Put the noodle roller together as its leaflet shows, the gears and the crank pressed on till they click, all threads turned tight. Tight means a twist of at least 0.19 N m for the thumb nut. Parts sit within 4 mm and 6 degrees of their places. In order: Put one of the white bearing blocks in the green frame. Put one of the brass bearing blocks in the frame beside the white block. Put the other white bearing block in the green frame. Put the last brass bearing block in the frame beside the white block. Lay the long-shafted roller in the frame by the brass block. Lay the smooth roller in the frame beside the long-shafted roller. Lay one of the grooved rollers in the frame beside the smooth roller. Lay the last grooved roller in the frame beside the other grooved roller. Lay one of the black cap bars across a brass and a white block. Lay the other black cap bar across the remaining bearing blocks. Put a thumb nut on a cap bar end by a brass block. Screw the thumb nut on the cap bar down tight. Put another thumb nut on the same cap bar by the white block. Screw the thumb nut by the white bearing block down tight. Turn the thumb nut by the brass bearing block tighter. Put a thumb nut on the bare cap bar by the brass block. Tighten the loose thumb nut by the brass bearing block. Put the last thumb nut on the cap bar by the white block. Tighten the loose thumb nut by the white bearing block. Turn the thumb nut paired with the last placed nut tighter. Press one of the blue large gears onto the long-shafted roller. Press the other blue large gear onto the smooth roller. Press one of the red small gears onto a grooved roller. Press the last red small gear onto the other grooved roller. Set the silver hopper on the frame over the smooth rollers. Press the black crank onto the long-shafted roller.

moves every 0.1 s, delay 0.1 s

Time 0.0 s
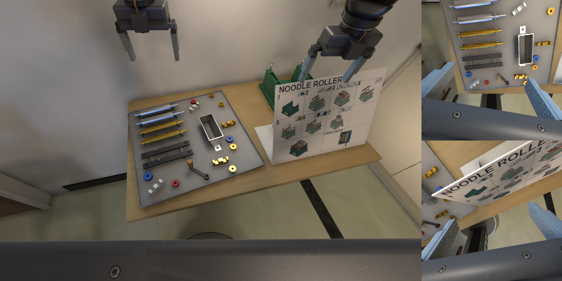C556 R576580355500600500600500501110e609500304 L459572367500600500600500501110e425496313 E500556

hold
R500497500 L500497500
R500490500e500491500 L500490500e500491500
R500481500e500482500 L500482500e500482500
R500476499e500476500 L500476499e499476500
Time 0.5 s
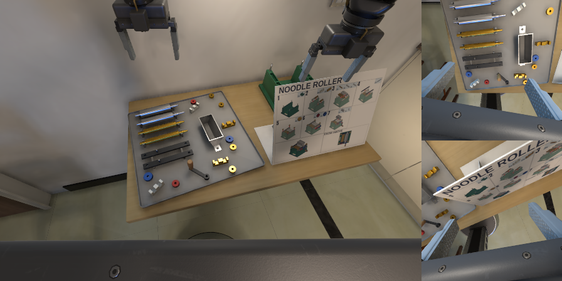C556 R576579355500600500600500501110e609501304 L460571367500600500600500501110e425497313 E500556

R500478499e500477500 L499477499e499477500
R500483499e501482501 L499482499e499481501
R500492500e501491501 L500492500
hold
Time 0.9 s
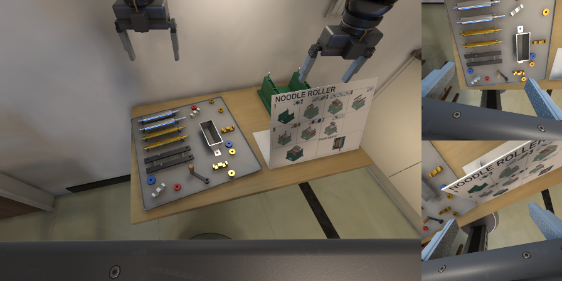C556 R576580355500600500600500501110e609500304 L459571367500600500600500502110e425497314 E500556

hold
hold
hold
hold
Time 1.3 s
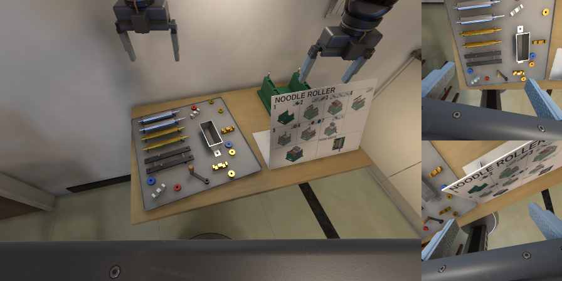C556 R576580355500600500600500501110e610500304 L460572366500600500600500501110e425496313 E500556

R492503496500495500496 L492500495
R484508493500490500487 L484500489500501500500
R471514487500482500500 L470501480500503500500
R460517483500476500481 L460501473500503500500
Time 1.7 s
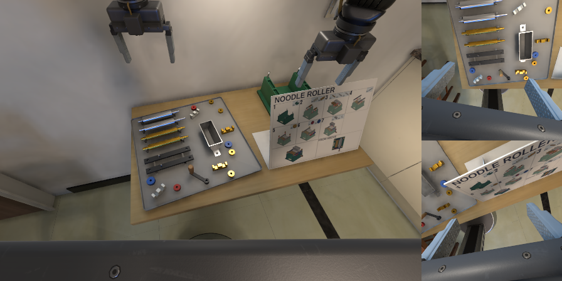C556 R572582353500600500599500510098e609500304 L455572364500600500600500500110e421496312 E500556

R451522477500470500500e482502513 L451501467500504500500
R447525476500467500489e476503516 L449501466500504500500e445496474
R446527475500465500500e471505518 L454501469500504500500e452497473
R448526475500465500491e468507520 L464501475499503500500e463499478
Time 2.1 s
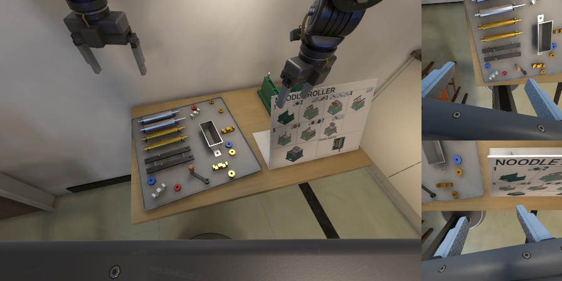C556 R553592345501600500586500550074e602501310 L437572351500600501600500495110e400494305 E500556

R451525477500467501500e465507519 L475500482499502500500e474500484
R456523479500471501496e466507517 L481500487e482500487
R466518484500478501500e472507513 L478501485500501500500e483495482
R475512488500483501496e478505509 L470501479500502500500e477494475
